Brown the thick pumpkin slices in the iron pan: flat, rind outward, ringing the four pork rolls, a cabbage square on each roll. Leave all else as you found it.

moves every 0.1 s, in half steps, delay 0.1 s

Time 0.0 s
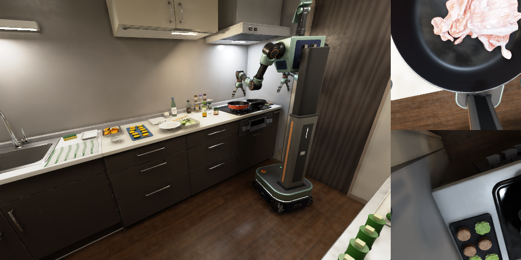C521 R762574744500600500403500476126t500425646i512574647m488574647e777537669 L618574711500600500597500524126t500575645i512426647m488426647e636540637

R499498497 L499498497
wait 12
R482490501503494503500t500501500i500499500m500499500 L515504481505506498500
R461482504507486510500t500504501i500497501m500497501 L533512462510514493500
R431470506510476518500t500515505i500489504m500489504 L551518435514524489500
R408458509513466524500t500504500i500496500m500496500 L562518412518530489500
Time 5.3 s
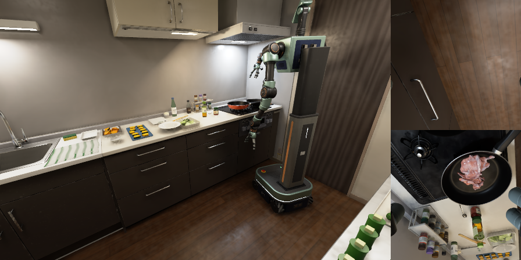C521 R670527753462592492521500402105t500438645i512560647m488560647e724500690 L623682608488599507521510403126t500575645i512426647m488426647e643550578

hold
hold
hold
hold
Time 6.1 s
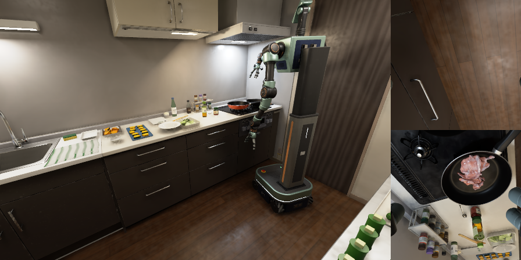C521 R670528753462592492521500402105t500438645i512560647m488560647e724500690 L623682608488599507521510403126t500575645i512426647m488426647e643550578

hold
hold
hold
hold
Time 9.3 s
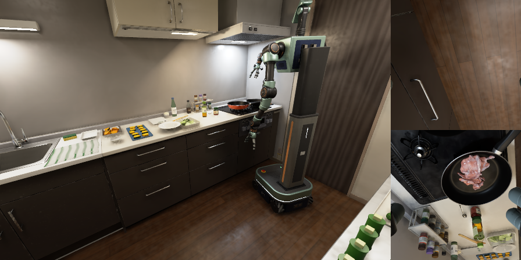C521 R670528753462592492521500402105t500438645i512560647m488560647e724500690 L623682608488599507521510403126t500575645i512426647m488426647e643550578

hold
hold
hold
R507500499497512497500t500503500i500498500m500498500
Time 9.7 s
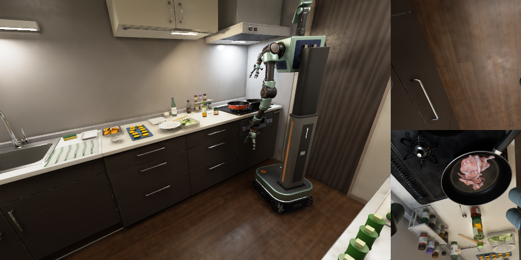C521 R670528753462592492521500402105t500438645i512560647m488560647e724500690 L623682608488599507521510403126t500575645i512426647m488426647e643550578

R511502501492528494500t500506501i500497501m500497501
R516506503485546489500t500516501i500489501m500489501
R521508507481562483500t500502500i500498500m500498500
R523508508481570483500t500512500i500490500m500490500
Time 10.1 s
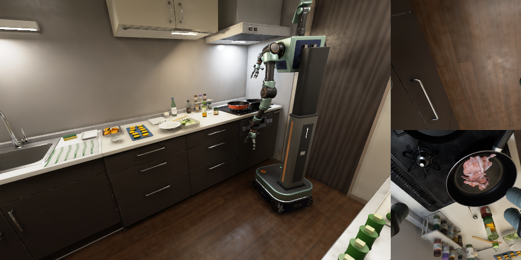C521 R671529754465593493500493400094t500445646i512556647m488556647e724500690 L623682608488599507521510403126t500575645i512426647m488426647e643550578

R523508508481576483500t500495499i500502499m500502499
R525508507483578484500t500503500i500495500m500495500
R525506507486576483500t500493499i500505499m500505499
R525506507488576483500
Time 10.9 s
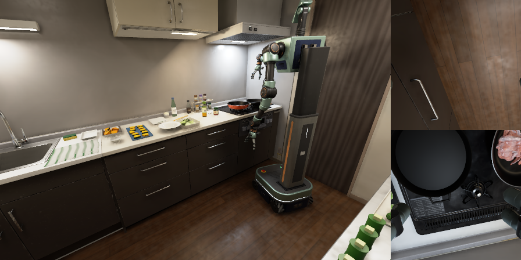C521 R682533759486599500408487464094t500444645i512555646m488555646e723498690 L623682608488599507521510403126t500575645i512426647m488426647e643550578

R528502506497578488500
R528502506500580487500
R528502506501580487500
R526500505503580488500
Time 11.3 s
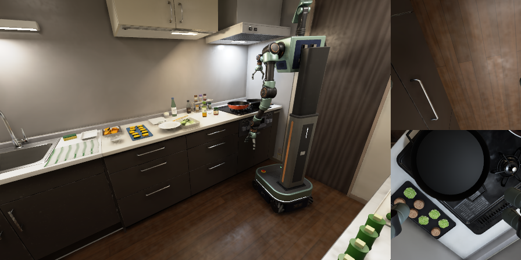C521 R688533761497600502403497524095t500444645i512556647m488556647e723497691 L623682608488599507521510403126t500575645i512426647m488426647e643550578

R526498505505580489500
R525498503509576489500
R525498503509570489500
R519498502508556493500
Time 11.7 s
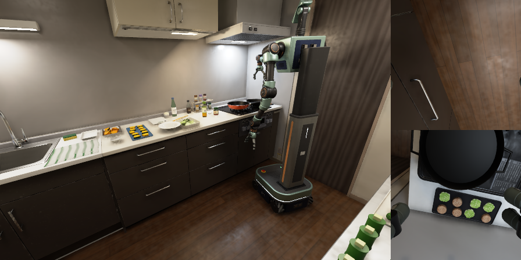C521 R693534762508600505433502575095t500444645i512556647m488556647e723497691 L623682608488599507521510403126t500575645i512426647m488426647e643550578

R514496502506538496500
R509498500503520497500
hold
R502498496
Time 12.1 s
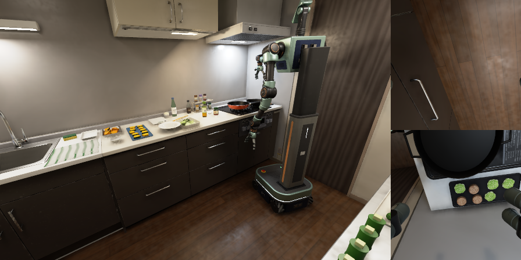C521 R696534763514599506459501591095t500444645i512556647m488556647e723496691 L623682608488599507521510403126t500575645i512426647m488426647e643550578

hold
hold
hold
hold
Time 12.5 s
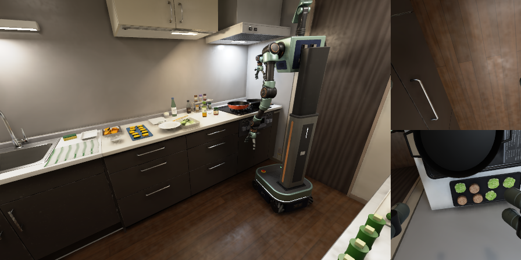C521 R696534763514599506460501591095t500444645i512556647m488556647e723496691 L623682608488599507521510403126t500575645i512426647m488426647e643550578

R502498495
hold
hold
hold
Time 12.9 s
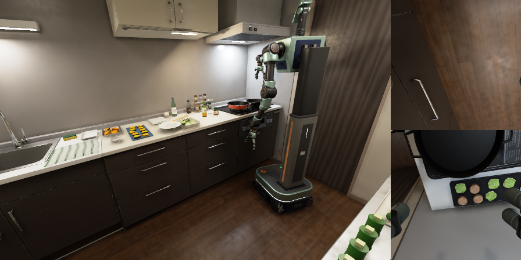C521 R696534763514599506459501591095t500444645i512556647m488556647e723496691 L623682608488599507521510403126t500575645i512426647m488426647e643550578

hold
R503500499 L501502498
R503510499e501510503 L501512498e498512504
R503524497e502526501 L502526501e498528499
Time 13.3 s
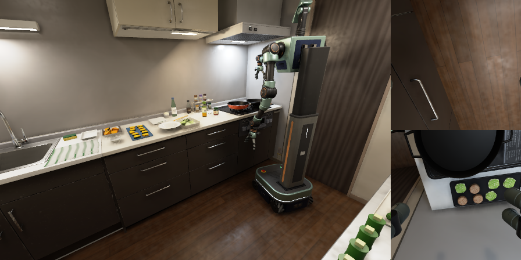C521 R696534763514599506459501591095t500444645i512556647m488556647e723496691 L623683608488599507521509403126t500575645i512426647m488426647e643550578

R502538496e502538501 L502538501e499540502
R501548498e502544501 L500548500e495546515
R501552498e502544501 L500550500e495546520
R503542499e502540501 L501542498e499542508
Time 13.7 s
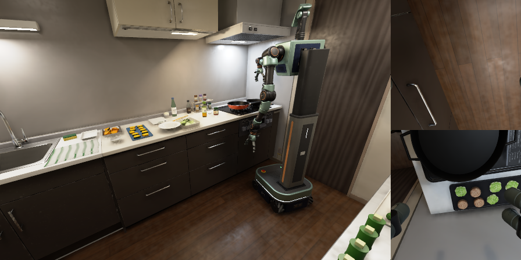C521 R696542763514599506459501591095t500444645i512556647m488556647e723504691 L623691608488599507521510403126t500575645i512426647m488426647e643558580

R503536497e502540501 L501538498e500540500
R503538497e502540501 L501540498e498540504
R502538496e502538501 L501538498e500540500
R502538496e501538503 L502538501e499540497
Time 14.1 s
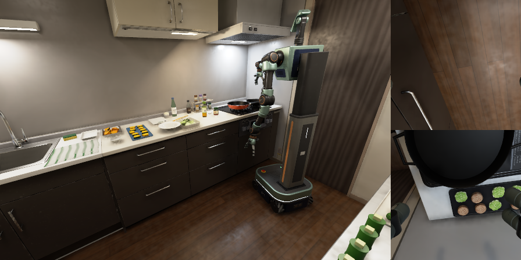C521 R696552763514599506459501591095t500444645i512556647m488556647e723513691 L623701608489599507521510403126t500575645i512426647m488426647e642567581

R501536498e501538503 L501538498e499540497
R503538499e501538503 L500538500e498540499
R503532497e501536503 L500532500e501538489
R502520496e501528503 L502520501e504530477
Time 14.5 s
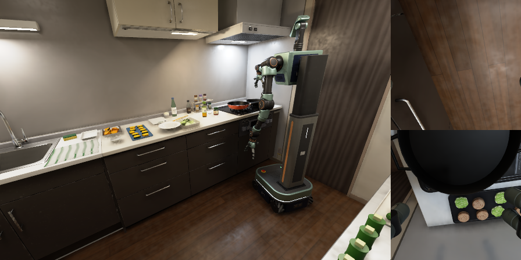C521 R696561763514599506459501591095t500444645i512556647m488556647e723522691 L623710608489599507521509403126t500575645i512426647m488426647e642576581

hold
hold
hold
L501500498
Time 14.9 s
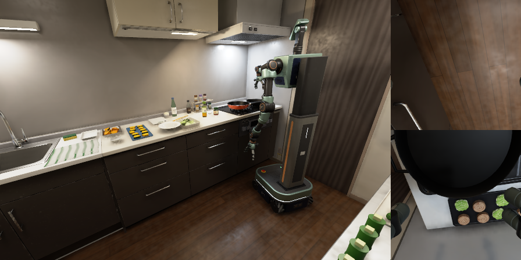C521 R696563763514599506459501591095t500444645i512556647m488556647e723526691 L623712608489599507521510403126t500575645i512426647m488426647e643580578

R503500499
hold
hold
B501503502
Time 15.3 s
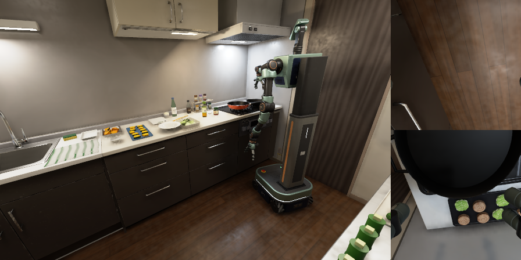C521 R696564763514599506459501591095t500444645i512556647m488556647e723526691 L623712608488599507521510403126t500575645i512426647m488426647e643580578

B502507505
B503512508
B504516510
B505521513
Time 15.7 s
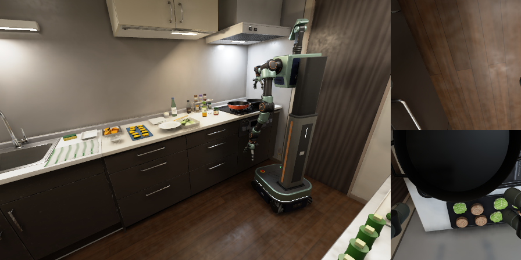C521 R692564763514599506458501591095t500444645i512556647m488556647e719526691 L621712607488599507522510403126t500575645i512426647m488426647e640580577

B506525516
B507529519
B508533522
B509537525
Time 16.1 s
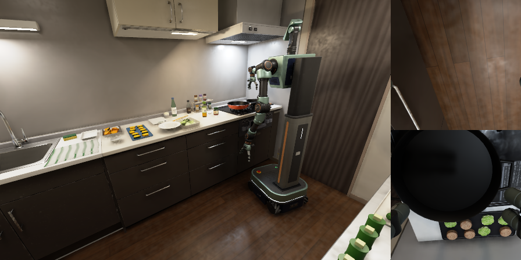C521 R672564762514599506454501589095t500444645i512556647m488556647e703526691 L609712603488599507526510404126t500575645i512426647m488426647e630580574

B510541527
B511545530
B511548532
B512552534
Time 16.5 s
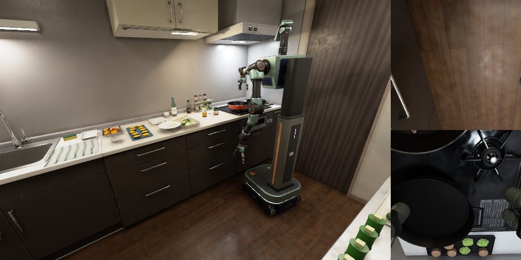C521 R640564758513599508447501585095t500444645i512556647m488556647e676526690 L590712594487599505534510407126t500575645i512426647m488426647e614580567

B513556536
B513557537
B513560540
B514562541
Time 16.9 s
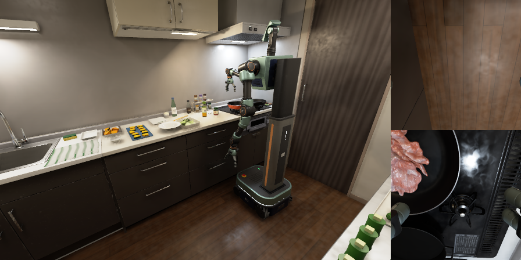C521 R597564748512599509438501578095t500444645i512556647m488556647e641526685 L566712580487599504544509411126t500575645i512426647m488426647e592580555

B515564542
B515566544
B515568545
B515571546
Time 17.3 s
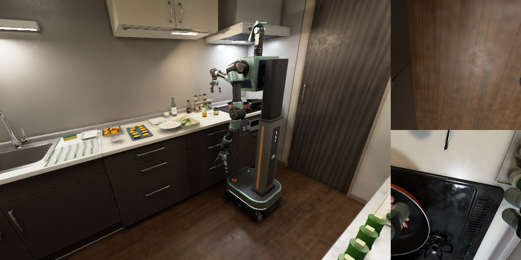C521 R549564731511599510428501569095t500444645i512556647m488556647e601526674 L540712560487599502556509418126t500575645i512426647m488426647e569580539

B515572547
B515572547
B516574548
B516572547
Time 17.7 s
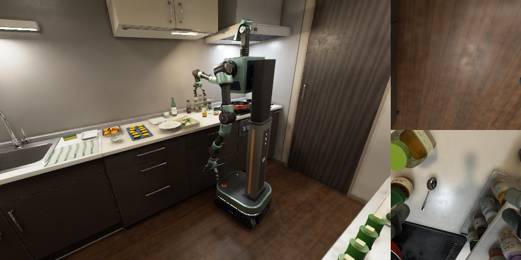C521 R499564704510599512419501558095t500444645i512556647m488556647e558526655 L514712534486599500567509426126t500575645i512426647m488426647e546580518

B516573549
B516572548
B516572547
B516570546
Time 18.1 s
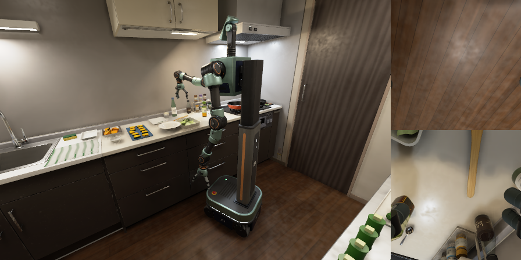C521 R452564671508599513411501546095t500444645i512556647m488556647e518526631 L492712504487599498577509437126t500575645i512426647m488426647e526580493

B515568545
B514567544
B514565542
B514563542
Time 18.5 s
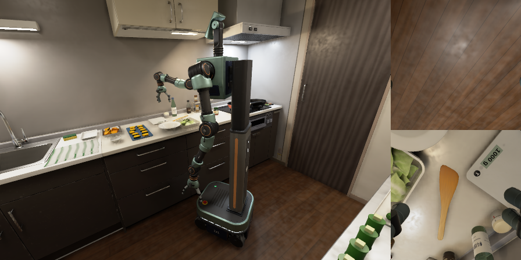C521 R412564632506599514406501533095t500444645i512556647m488556647e483526602 L475713473487599497585509448126t500575645i512426647m488426647e511580467

B514560540
B513557538
B513554536
B512553534
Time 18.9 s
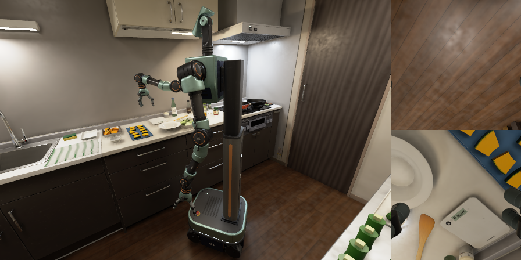C521 R382564593504599515402501521095t500444645i512556647m488556647e456526573 L464713443488599495591509459126t500575645i512426647m488426647e500580442

B511548531
B511546531
B510541528
B509538525
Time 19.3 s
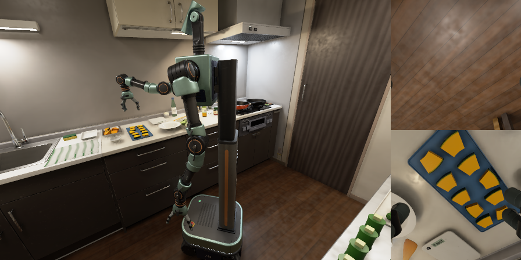C521 R361564559503599515401501511095t500444645i512556647m488556647e437526546 L458712419488599494595510469126t500575645i512426647m488426647e494580421

B508535522
B507529519
B506524517
B505521514
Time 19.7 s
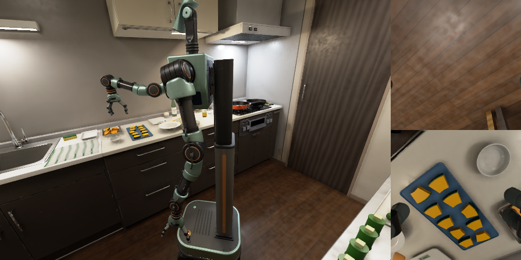C521 R348564535502599516400501504095t500444645i512556647m488556647e425526527 L455713401488599493596510476126t500575645i512426647m488426647e491580406

B504517511
B503512508
B502507505
B501503502
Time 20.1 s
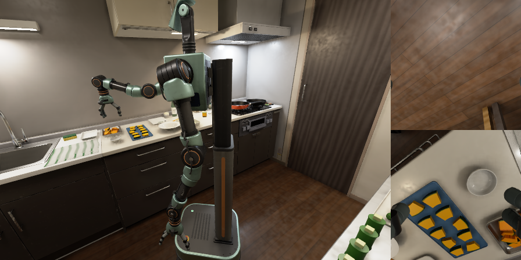C521 R343564522501599516400501500095t500444645i512556647m488556647e420526517 L455713392489599493597510479126t500575645i512426647m488426647e490580398

hold
hold
hold
hold
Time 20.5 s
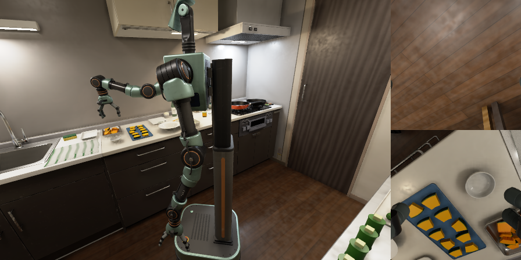C521 R343564521501599515400501500095t500444645i512556647m488556647e419526516 L455712391489599492597510479126t500575645i512426647m488426647e490580397

hold
hold
hold
hold
